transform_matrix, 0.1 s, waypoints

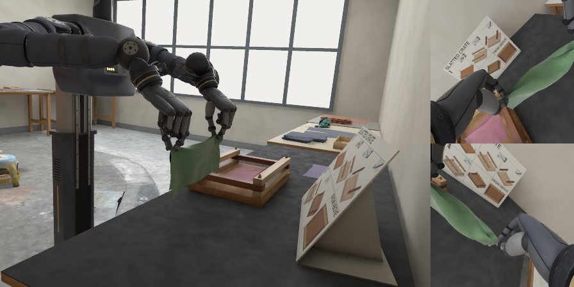R 611 -305 1013, -1 1 -100, 99 13 -1, 0, tips 15 39 124, 17 54 124, 6 45 63, -10 43 56, -22 42 51. L 610 -86 1013, -1 0 -100, -99 11 1, 0, tips 15 -37 123, 18 -53 123, 7 -45 62, -10 -43 56, -22 -42 51. Base. Camera 1021 -884 1160, -45 87 -19, 88 47 8
right matrix: -0.133 0.991 -0.008 0.611 0.991 0.133 0.007 -0.305 0.008 -0.007 -1.000 1.013; gripper: 0.000; thumb: 0.015 0.039 0.124; index: 0.017 0.054 0.124; middle: 0.006 0.045 0.063; ring: -0.010 0.043 0.056; little: -0.022 0.042 0.051
left matrix: -0.108 -0.994 -0.015 0.610 -0.994 0.108 -0.004 -0.086 0.006 0.014 -1.000 1.013; gripper: 0.000; thumb: 0.015 -0.037 0.123; index: 0.018 -0.053 0.123; middle: 0.007 -0.045 0.062; ring: -0.010 -0.043 0.056; little: -0.022 -0.042 0.051
base: 0.000 0.000 0.000

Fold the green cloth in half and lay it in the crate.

right matrix: -0.130 0.991 -0.013 0.605 0.991 0.130 -0.004 -0.273 -0.002 -0.014 -1.000 1.030; thumb: 0.017 0.055 0.117; index: 0.019 0.041 0.119; middle: 0.006 0.044 0.063
left matrix: -0.108 -0.994 0.000 0.603 -0.994 0.108 -0.002 -0.054 0.002 0.000 -1.000 1.031; thumb: 0.017 -0.051 0.118; index: 0.019 -0.043 0.119; middle: 0.007 -0.044 0.063; ring: -0.011 -0.043 0.056; little: -0.021 -0.042 0.051
